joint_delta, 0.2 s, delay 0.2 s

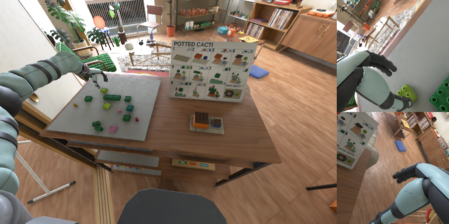R joints 112 97 -66 107 -132 123 -164, 448 -367 378, -8 3 -100, 90 -42 -8, 81, tips 13 -10 103, 18 89 104, 3 90 105. L joints 78 68 -79 49 125 -51 -3, 659 472 79, -1 -1 -100, -99 14 1, 54, tips 13 -6 104, 20 -72 105, 5 -73 105. Torso joints 231. Base. Head 7 43. Camera 148 11 499, 62 9 -78, 12 -99 -2

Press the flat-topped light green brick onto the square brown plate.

R500501500501500501500500t500500500 L474445542378540474403500t500500500i500500500m500500500 B500500500 E500500
